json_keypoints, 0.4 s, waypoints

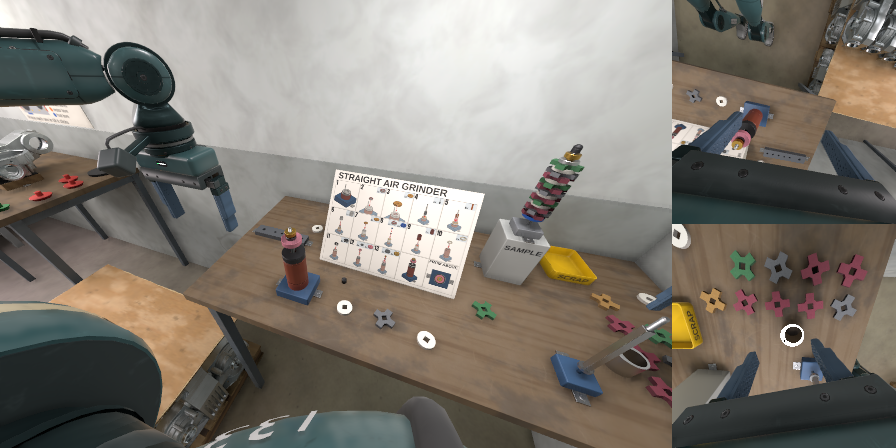R 529 -513 151, 4 0 -100, -96 -27 -4, 73. L 340 357 329, 0 0 -100, 0 100 0, 110. Base. Camera 111 28 558, 75 26 -61, 33 -95 0
{"right": {"points": [524.1, -512.5, 270.6, 574.3, -500.2, 152.7, 484.7, -524.9, 148.7]}, "left": {"points": [340.2, 356.6, 448.6, 340.2, 421.7, 328.6, 340.4, 291.7, 328.5]}, "base": [0.0, 0.0, 0.000]}

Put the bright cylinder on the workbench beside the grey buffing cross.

{"right": {"points": [517.5, -516.8, 226.6, 563.7, -526.2, 106.9, 472.7, -507.1, 106.3]}, "left": {"points": [340.1, 356.7, 448.4, 340.1, 421.7, 328.5, 340.3, 291.7, 328.4]}}
